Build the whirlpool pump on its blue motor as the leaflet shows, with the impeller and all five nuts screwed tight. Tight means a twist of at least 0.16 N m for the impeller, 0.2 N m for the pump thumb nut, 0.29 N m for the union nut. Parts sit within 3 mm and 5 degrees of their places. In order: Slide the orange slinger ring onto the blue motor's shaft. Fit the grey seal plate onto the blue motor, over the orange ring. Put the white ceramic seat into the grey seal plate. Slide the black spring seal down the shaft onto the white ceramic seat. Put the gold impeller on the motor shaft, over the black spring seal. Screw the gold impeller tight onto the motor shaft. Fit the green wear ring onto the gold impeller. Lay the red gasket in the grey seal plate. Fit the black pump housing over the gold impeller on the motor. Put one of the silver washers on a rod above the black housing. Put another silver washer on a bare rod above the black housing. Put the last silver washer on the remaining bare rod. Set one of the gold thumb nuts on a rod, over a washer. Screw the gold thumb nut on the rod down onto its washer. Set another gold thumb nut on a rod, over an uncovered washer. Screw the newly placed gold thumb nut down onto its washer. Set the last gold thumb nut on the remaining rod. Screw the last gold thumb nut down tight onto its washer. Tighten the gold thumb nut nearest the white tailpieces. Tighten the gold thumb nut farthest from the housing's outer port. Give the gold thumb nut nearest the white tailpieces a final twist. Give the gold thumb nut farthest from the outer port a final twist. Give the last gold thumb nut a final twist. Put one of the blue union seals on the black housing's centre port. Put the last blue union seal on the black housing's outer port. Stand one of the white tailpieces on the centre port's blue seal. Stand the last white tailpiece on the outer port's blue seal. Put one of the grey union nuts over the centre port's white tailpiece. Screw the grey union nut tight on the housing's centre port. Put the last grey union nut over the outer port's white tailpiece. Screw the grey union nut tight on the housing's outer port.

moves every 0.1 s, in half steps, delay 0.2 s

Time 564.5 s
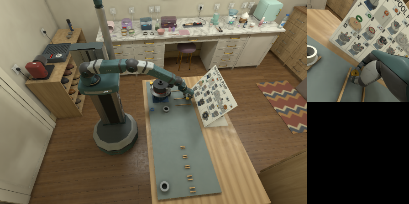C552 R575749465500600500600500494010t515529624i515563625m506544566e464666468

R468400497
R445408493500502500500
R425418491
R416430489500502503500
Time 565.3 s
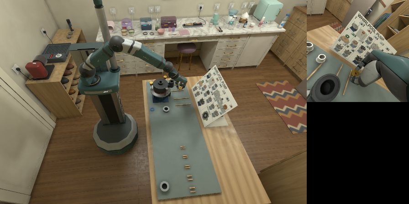C552 R552714462501600500600499492011t515529624i515563625m507545563e446625467

R410450489
R418462490500504503500
R448494493
R482522495
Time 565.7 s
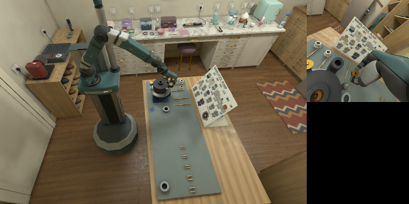C552 R533702460501600500599499489011t516529624i515563625m507545563e428609468

R500524497
hold
hold
hold
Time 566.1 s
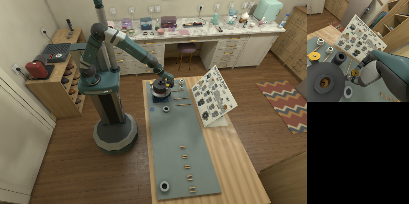C552 R528705459500600500599500488011t516529624i515563625m507545563e424606468

hold
hold
hold
hold
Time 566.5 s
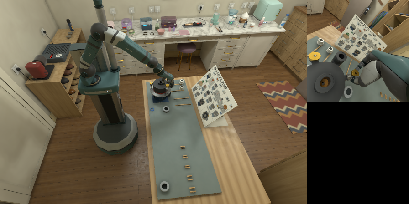C552 R528705459500600500599500488011t516529624i515563625m507545563e424606467

hold
R499506501
R497510500
R497506500
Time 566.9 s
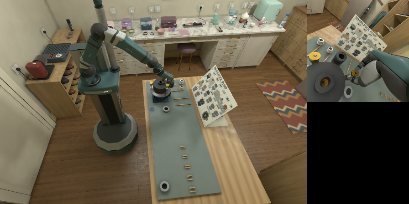C552 R528705459500600500599500488011t516529624i515563625m507545563e424606467

hold
hold
R500502500
R500506500
R500510500
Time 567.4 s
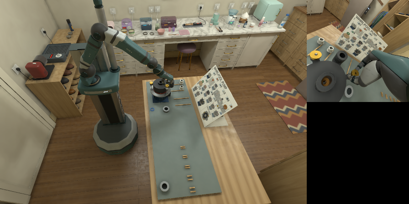C552 R528706459500600500599500488011t516529624i515563625m507545563e424606467

R500510500
R499510501
R499510501
R500510500
